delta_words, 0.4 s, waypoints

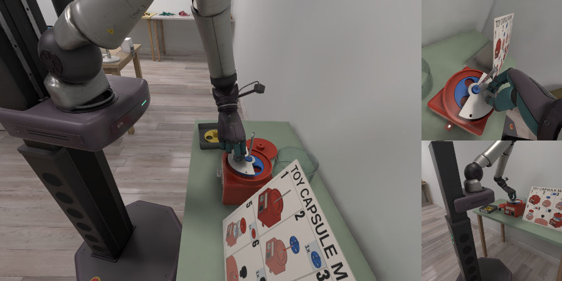R 94 415 464, 13 99 -3, 9 -4 -100, 6, tips 15 35 124, 23 56 125, 8 55 125, -10 43 56, -22 42 51. Base. Camera 1293, 2 61 79, 100 -3 0

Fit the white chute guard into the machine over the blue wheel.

R down 12 near 1 close 6t499519493i499492497m498489494r500499500l501499500
